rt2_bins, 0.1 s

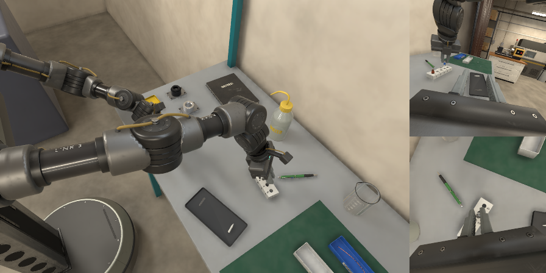R 741 -452 68, 26 -34 -90, -80 -60 0, 11. L 540 -255 134, 18 -98 0, -98 -18 0, 40. Camera 343 -683 822, 33 51 -80, 85 -53 1

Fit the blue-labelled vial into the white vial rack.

0 128 128 127 128 128 128 235 128 128 128 128 128 128 161
